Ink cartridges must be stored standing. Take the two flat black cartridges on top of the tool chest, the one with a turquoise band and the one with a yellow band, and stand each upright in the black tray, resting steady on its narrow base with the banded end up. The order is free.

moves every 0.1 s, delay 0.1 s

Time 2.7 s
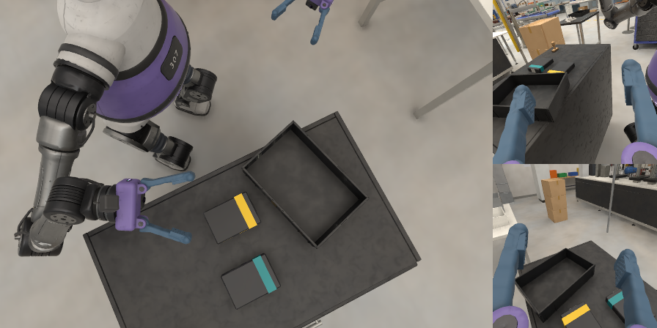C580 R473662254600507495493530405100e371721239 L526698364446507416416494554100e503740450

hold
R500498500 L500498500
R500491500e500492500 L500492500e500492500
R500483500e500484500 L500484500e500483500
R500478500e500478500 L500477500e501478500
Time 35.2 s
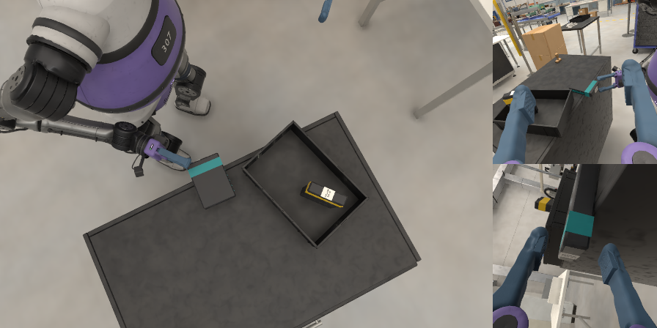C580 R459755289591500459500600500061e336723322 L526674364446507416416494554100e503716450

R520500498
R518500498
R514500498
R510500499
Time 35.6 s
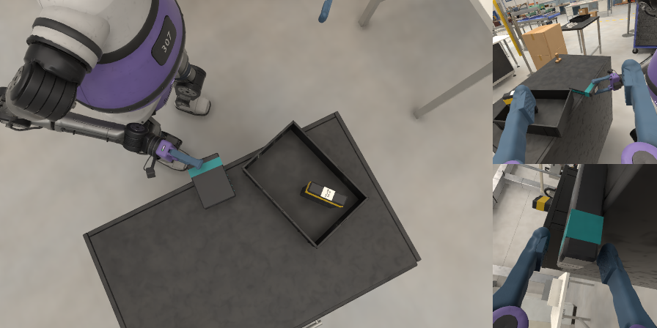C580 R466755288591500459500600500057e341727324 L526674364446507416416494554100e503716450

R505500500
R502500500500500500497
hold
R500500500500500500460
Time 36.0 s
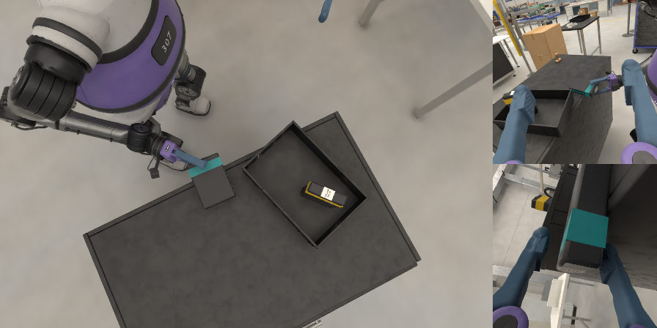C580 R468755288591500459500600500056e343729325 L526674364446507416416494554100e503716450

R500500500500500500460
R500500500500500500461
hold
R499499500
R499492499500499500500
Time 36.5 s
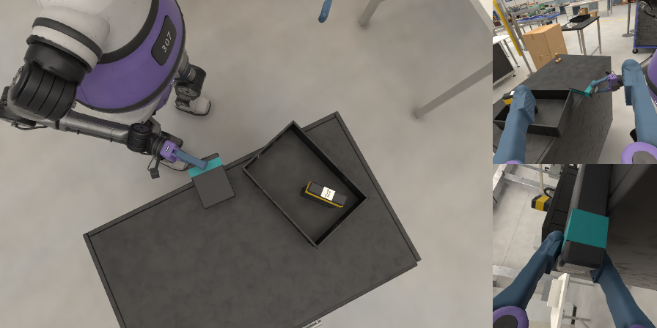C580 R468755288591500459500600500027e343729325 L526674364446507416416494554100e503716450

R500484497499497500500
R500479494498491501500
R500477491498486501500
R501476489499483501500
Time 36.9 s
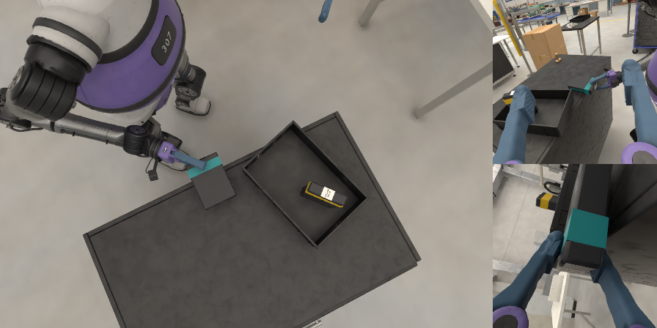C580 R468750286594501466498600499027e340728321 L526674364446507416416494554100e503716450

R503475488500482501500
R505472487502482501500
R508469487505483501500
R514467488508485502500
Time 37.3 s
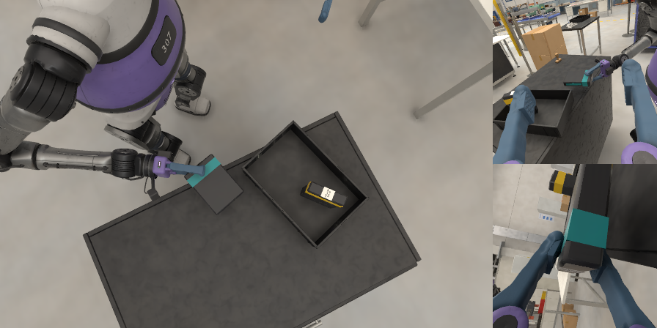C580 R469739281600504492496600500027e336719289 L526674364446507416416494554100e503716450

R519465489511487502500
R524465493513490504500
R528467496514492506500
R530469499515495507500e528523492
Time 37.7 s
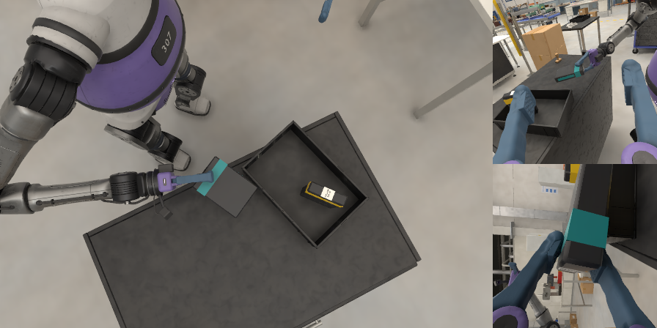C580 R477724277599509514489598516027e344705260 L526674364446507416416494554100e503716450

R531473503515498508500e533547510
R531476507514499509500e542548510
R531480508514500511500
R530483510514501512500
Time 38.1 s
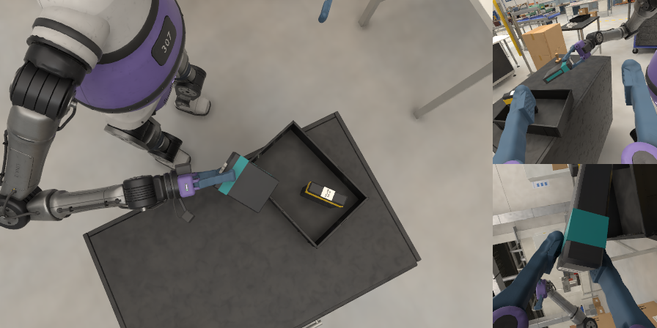C580 R491712278596518523474589537027e360719259 L526674364446507416416494554100e503716450

R528486510512502512500
R527488511512503513500
R525490511512503513500
R523492511511502513500
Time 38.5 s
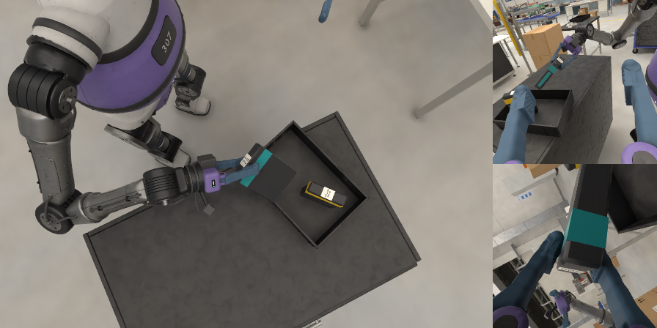C580 R503706282591533526458573555027e384726255 L526674364446507416416494554100e503716450

R522493511510502514500e550499498
R520494511510502515500
R518496511510502515500
R516498510509502515500
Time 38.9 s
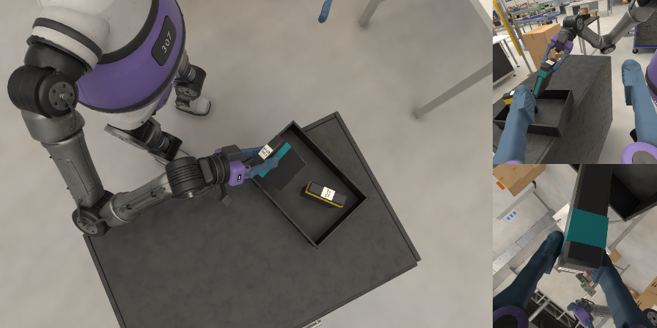C580 R513704287583548529446551567027e406725253 L526674364446507416416494554100e503716450

R514499509509501515500
R512500508509501515500
R511502508508501515500
R510505508508501515500
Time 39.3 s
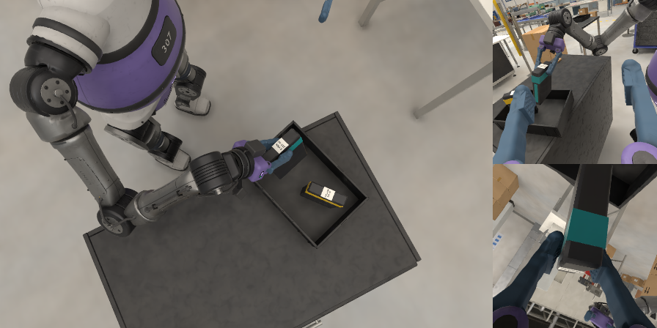C580 R520704291570562536438527574027e422721254 L526674364446507416416494554100e503716450

R509506507507501515500
R506507505505501512500
R503507503504501509500
hold
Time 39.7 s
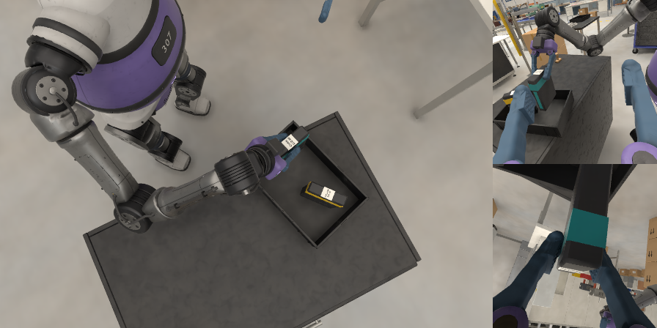C580 R524707294555572542435505576027e432717256 L526674364446507416416494554100e503716450

R499501500501500501500
hold
R500499500
hold
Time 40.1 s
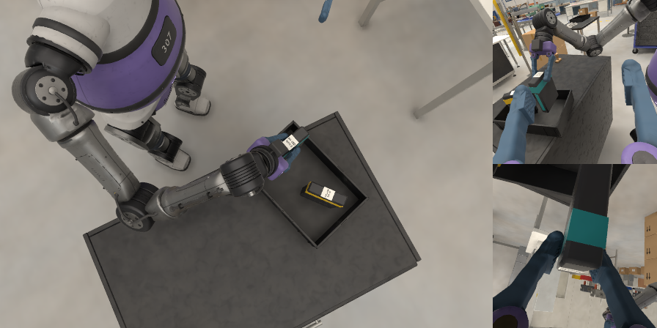C580 R524708294552573544436500577027e433717257 L526674364446507416416494554100e503716450

hold
R499512499500500501500
R499525499499500503500
R499533499
R500535500
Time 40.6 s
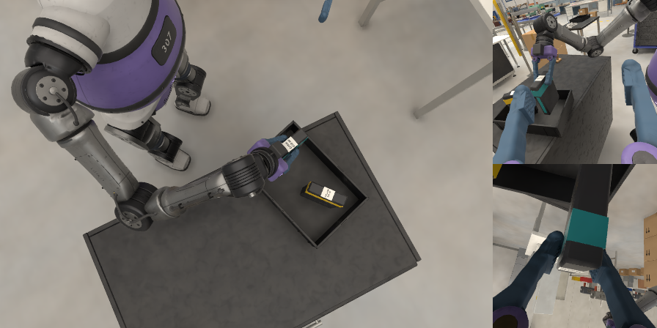C580 R524714294551575543436499577027e432718257 L526674364446507416416494554100e503716450

R500531500
R499523500
R499514500
R499508500
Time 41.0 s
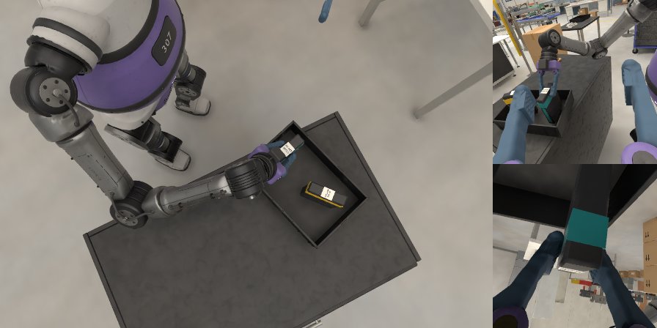C580 R524727294550575543436499576027e426723259 L526674364446507416416494554100e503716450

hold
hold
hold
R500500500500500500500
hold
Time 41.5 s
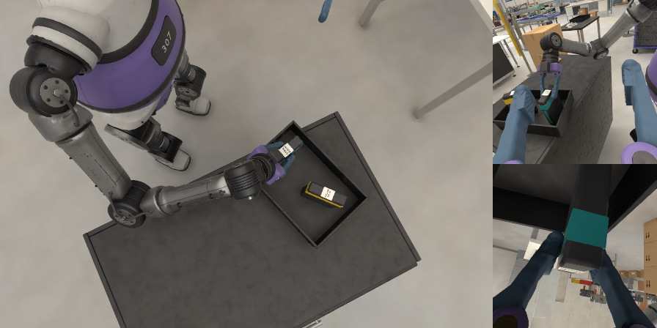C580 R524729294551574543436500577027e425724259 L526674364446507416416494554100e503716450

hold
hold
R500499500
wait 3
R500499500500500500540
R500500500500500500540
R500500500500500500540
R500500500500500500540
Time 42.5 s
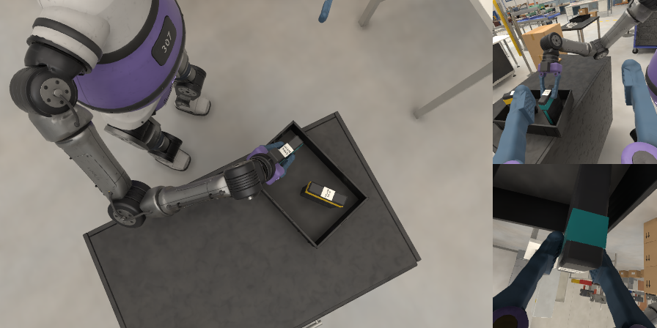C580 R524729294551574543436500577030e425724259 L526674364446507416416494554100e503716450

R500500500500500500529
hold
hold
hold
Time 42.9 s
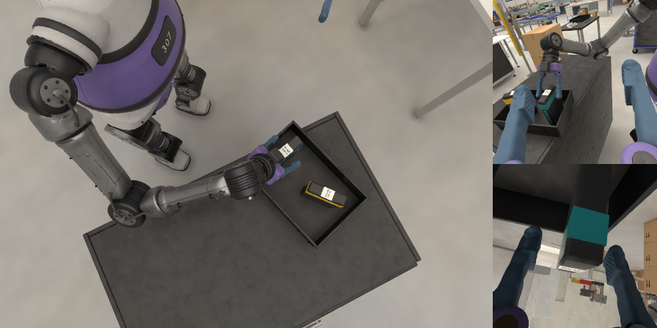C580 R524729294551574543436500577080e425724259 L526674364446507416416494554100e503716450

hold
R495493496500500501500
R488482489
R482469484500500501500
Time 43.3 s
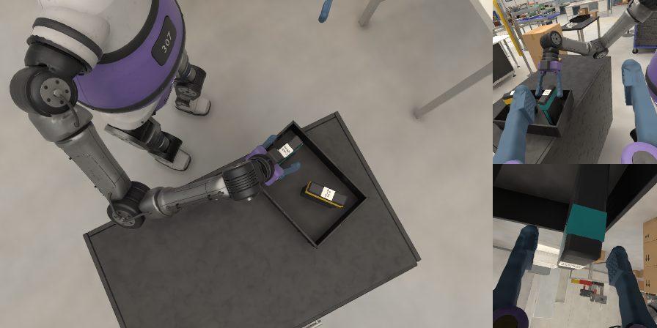C580 R522726293551575543436499577080e425724258 L526674364446507416416494554100e503716450

R480461482
R480456482
R482455484
R485461487
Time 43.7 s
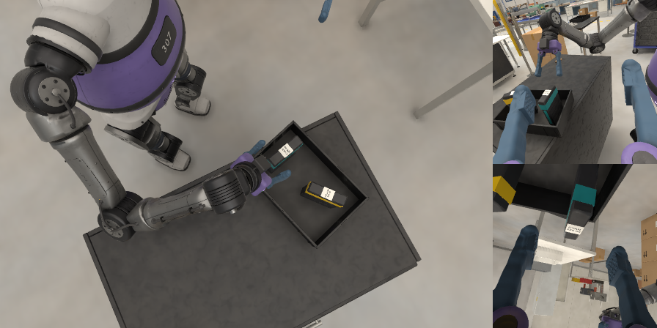C580 R514709285550575543436499577080e423717251 L526674364446507416416494554100e503716450

R490470491
R495482495
R498493498
hold
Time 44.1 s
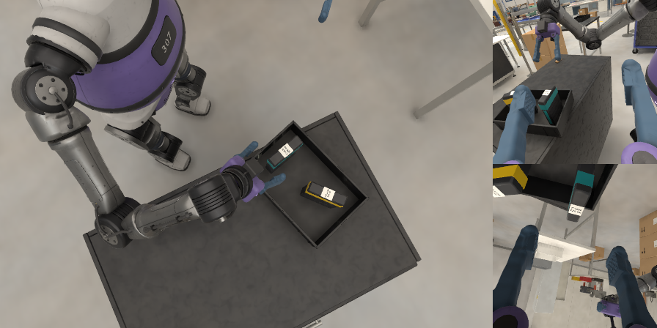C580 R510698282550575543436499577080e424711247 L526674364446507416416494554100e503716450

hold
hold
hold
hold
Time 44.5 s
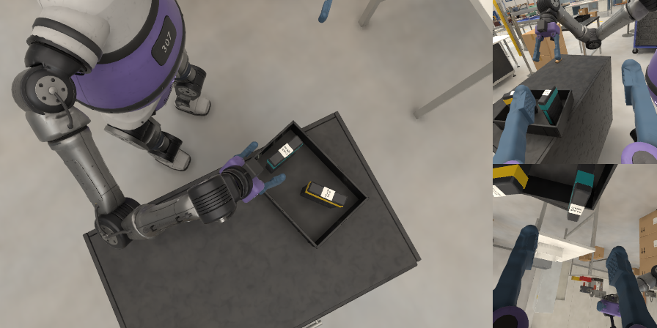C580 R510698281550575543436499577080e424711247 L526674364446507416416494554100e503716450

hold
hold
hold
hold
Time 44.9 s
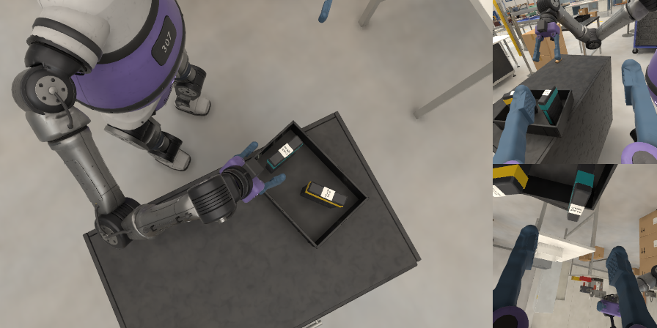C580 R510698281550575543436499577080e424711247 L526674364446507416416494554100e503716450

done
